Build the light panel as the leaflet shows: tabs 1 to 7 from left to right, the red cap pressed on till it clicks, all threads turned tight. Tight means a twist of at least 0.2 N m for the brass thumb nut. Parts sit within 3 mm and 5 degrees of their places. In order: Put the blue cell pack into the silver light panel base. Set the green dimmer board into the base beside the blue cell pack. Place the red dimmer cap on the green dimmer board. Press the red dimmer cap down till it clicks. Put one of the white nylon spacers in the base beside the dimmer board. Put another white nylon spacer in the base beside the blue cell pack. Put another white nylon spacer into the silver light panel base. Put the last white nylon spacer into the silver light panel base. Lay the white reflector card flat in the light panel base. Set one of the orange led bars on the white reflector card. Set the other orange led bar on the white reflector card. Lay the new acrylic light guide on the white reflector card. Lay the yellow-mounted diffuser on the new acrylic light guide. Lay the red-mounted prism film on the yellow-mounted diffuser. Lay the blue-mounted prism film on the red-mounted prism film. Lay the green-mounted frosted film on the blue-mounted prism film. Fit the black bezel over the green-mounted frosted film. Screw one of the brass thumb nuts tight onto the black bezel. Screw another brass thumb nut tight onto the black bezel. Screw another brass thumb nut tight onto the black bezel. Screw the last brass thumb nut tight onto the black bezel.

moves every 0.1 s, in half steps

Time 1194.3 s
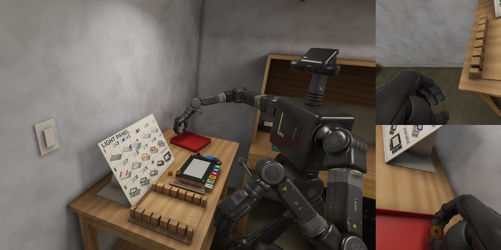C522 R497647572499600501413500450017t515530624i523561625m507562625r490542556l478542551e592581596 L537634372500600500593500537018t515470625i521437625m504436626r487436621l473435609e617633355

R538484378498432499500
R538486380499434498500
R538486380499432498500e469500485
R537484382500434500500e460500481
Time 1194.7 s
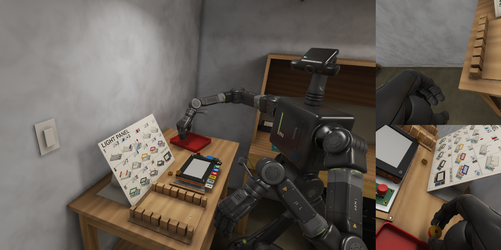C522 R504644549500600501444500417017t515530624i523561625m507562625r490542556l478542551e588582594 L537634372500600500593500537018t515470625i521437625m504436626r487436621l473435609e617633355

R537484382498434499500e458498478
R539484382501434498500e452506472
R536484384501434498500e442506463
R536484384500436500500e439508458
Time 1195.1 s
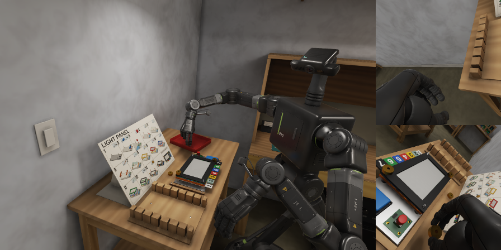C522 R511642526500600501485501401017t515530624i523561625m507562625r490542556l478542551e579582589 L537634372500600500593500537018t515470625i521437625m504436626r487436621l473435609e617633355

R532492399498442499500e441506457
R525508424498456499500
R517516453500472500500
R510512478
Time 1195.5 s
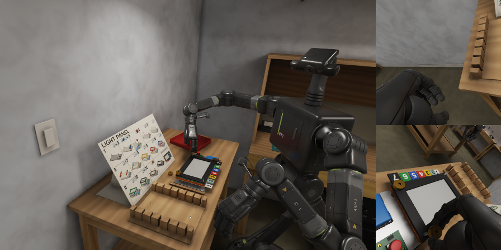C522 R515643512499600501512501401017t515530624i523561625m507562625r490542556l478542551e570584582 L537634372500600500593500537018t515470625i521437625m504436626r487436621l473435609e617634355

hold
hold
hold
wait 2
R501500502
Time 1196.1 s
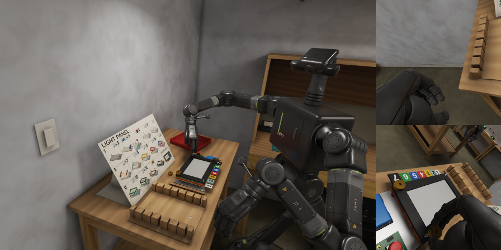C522 R515643512499600501512501401017t515530624i523561625m507562625r490542556l478542551e570584582 L537634372500600500593500537018t515470625i521437625m504436626r487436621l473435609e617634355

hold
hold
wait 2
R502500499
R502504499499500498500
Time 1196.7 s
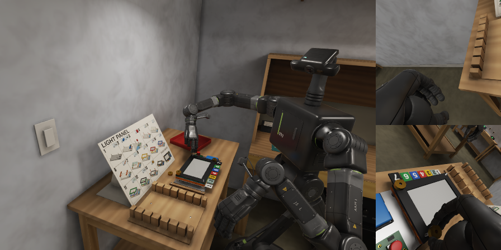C522 R515644513499600501512501401017t515530624i523561625m507562625r490542556l478542551e570584582 L537634372500600500593500537018t515470625i521437625m504436626r487436621l473435609e617634355

R502508501
R502510501
R502510501
R502508499
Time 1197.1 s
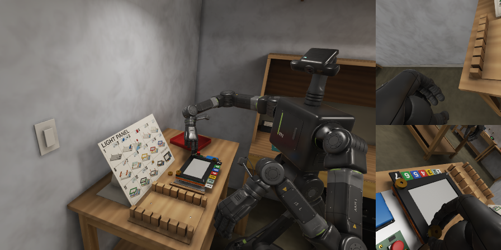C522 R516646513501600500512500401017t515530624i523561625m507562625r490542556l478542551e569586582 L537634372500600500593500537018t515470625i521437625m504436626r487436621l473435609e617634355

R502508501501500498500
R502508499
R502510501
R502510501
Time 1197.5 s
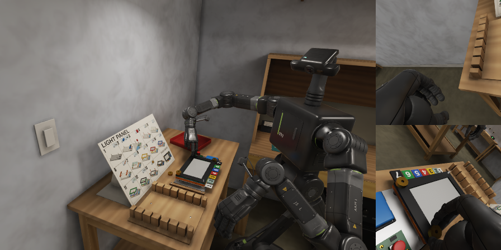C522 R516648512502600500512500401017t515530624i523561625m507562625r490542556l478542551e569586581 L537634372500600500593500537018t515470625i521437625m504436626r487436621l473435609e617634355

R502508501
R502508499
hold
Rm499491497
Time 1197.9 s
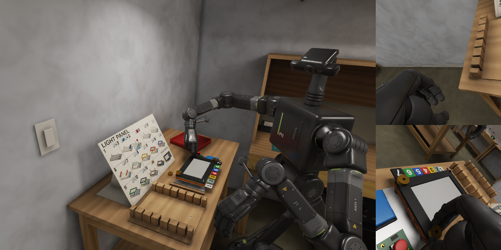C522 R516650513501600500512500401017t515529624i523561625m506562625r490542556l478542551e569587581 L537634372500600500593500537018t515470625i521437625m504436626r487436621l473435609e617634355

R502498501
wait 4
R501498498
R501498498500520500500t503524491i499489496m500489495
R502498499502558501500t503526490m500488495
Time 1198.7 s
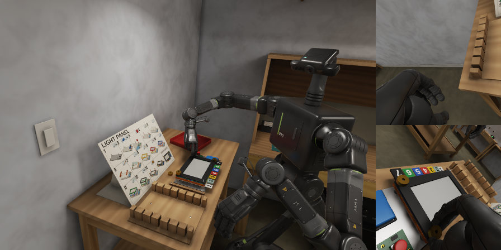C522 R516649513502600500509500400017t515530624i524561625m506562625r490542556l478542551e570587582 L537634372500600500593500537018t515470625i521437625m504436626r487436621l473435609e617634355

R502500501502586501500i498489496
R504498501501590502500
R504498499499582502500
R504500499500578500500
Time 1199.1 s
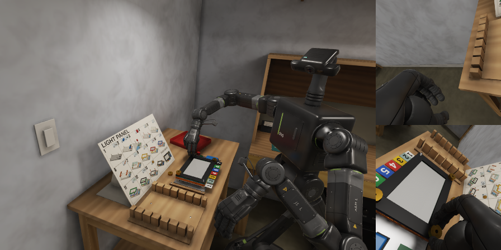C522 R516649513501600501454501411017t514530624i524561625m506563625r490542556l478542551e578584588 L538634372500600500593500537018t515470625i521437625m504436626r487436621l473435609e617634354

R504500499501576498500
R505498497501578498500e509514505
R505498497502578501500e504534499
R505500497502588501500t505524491i498488496m499486494e495558488
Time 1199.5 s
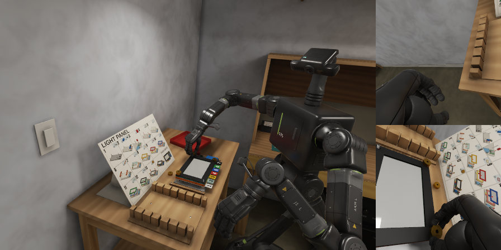C522 R516649512502600500417501445017t513531623i524561625m506564626r490542556l478542551e580586590 L537634372500600500593500537018t515470625i521437625m504436626r487436621l473435609e617634355

R505500497502604501500
R505498497502618499500t503513496i499494498m500492497
R505498497502624499500t499500500i500499500m501500500
R505498497502602499500t500499500i500501500m500501500
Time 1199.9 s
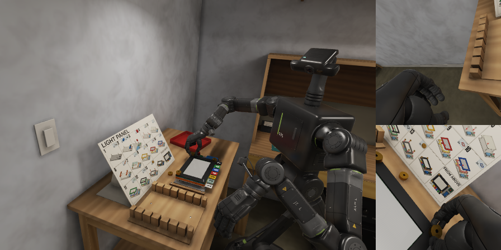C522 R516649512501600499400501504017t513531623i524562625m506564626r490542556l478542551e572596582 L537634372500600500593500537018t515470625i521437625m504436626r487436621l473435609e616634355

R505498497502560501500t500498500i500501500m500501500
Rt501497500i499502499m500500499
Rt500497500i499502499m500500499
R494500500503496503500t501495500i500506500m500503499r500500503l501498502
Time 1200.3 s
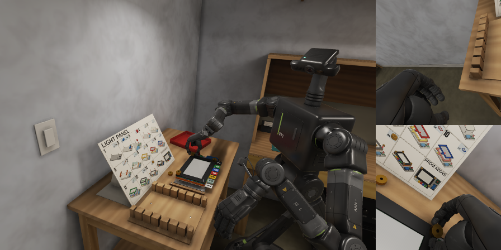C522 R516649512500600499408501540024t513528624i524565625m507569626r490542556l478542551e568600576 L537634372500600500593500537018t515470625i521437625m504436626r487436621l473435609e616634354

R474498495505492512500i500506500r500499504l500499503
R462498494504488514500t502497501r501497504l501498506
R461498498504486509500i500501500m499500500r500499505
R467498505501486504500m500499500r500499505l500500503
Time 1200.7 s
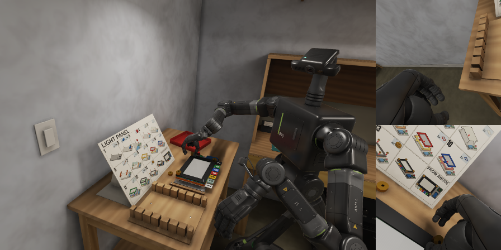C522 R510649511494600502406494533037t515519625i524570625m507571625r490540561l479539557e567600575 L538634372500600500593500537018t515470625i521437625m504436626r487436621l473435609e617634355

R474498511501488502500t500506500m500499500r500501503l500500502
R480498519499488502500t499508499r500500502l500500502
R487498525500488500500r500500502
R496498528500488500500t496506499
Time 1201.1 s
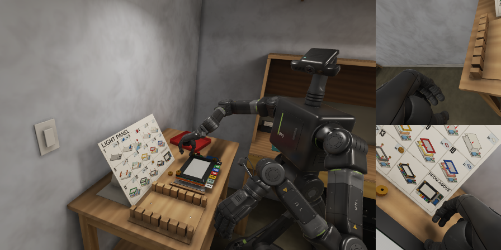C522 R506649513493600501403493525030t519525624i524570625m507570625r490540565l478539559e569599578 L537634372500600500593500537018t515470625i521437625m504436626r487436621l473435609e617634354

R509500527500486500500t494503499e524482527
R519502522500486500500t494500500
R525502515500486500500t494497500
R528502504500486500500t495494501
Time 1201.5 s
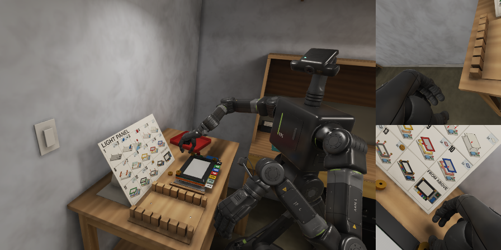C522 R507649517492600501402492517023t515532623i524570625m507570625r490540566l478539559e573596582 L537634372500600500593500537018t515470625i521437625m504436626r487436621l473435609e616634354

R529502493501486498500t497492501
R527502485501486498500t499490501
R522500475501486498500t502488502
R512500470500486500500t504489502
